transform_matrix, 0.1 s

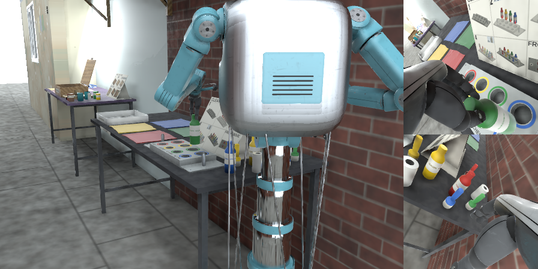R 251 -241 178, 0 0 -100, 98 18 0, 96, tips 15 -12 123, 21 106 124, 4 106 125. L 505 273 225, 0 0 -100, -98 -18 1, 19, tips 15 -29 124, 22 -61 126, 3 -64 125. Base. Camera -1239 293 532, 97 -3 -22, -3 -100 0
right matrix: -0.175 0.984 0.000 0.251 0.984 0.175 -0.005 -0.241 -0.005 -0.001 -1.000 0.178; gripper: 0.096; thumb: 0.015 -0.012 0.123; index: 0.021 0.106 0.124; middle: 0.004 0.106 0.125
left matrix: 0.184 -0.983 -0.005 0.505 -0.983 -0.184 -0.004 0.273 0.003 0.006 -1.000 0.225; gripper: 0.019; thumb: 0.015 -0.029 0.124; index: 0.022 -0.061 0.126; middle: 0.003 -0.064 0.125
base: 0.000 0.000 0.000

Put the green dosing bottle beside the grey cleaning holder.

right matrix: -0.175 0.984 0.000 0.250 0.984 0.175 -0.004 -0.241 -0.004 -0.001 -1.000 0.178
left matrix: 0.184 -0.983 0.000 0.534 -0.983 -0.184 -0.004 0.276 0.004 0.000 -1.000 0.223; gripper: 0.004; thumb: 0.017 -0.047 0.118; index: 0.020 -0.048 0.121; middle: 0.004 -0.058 0.123
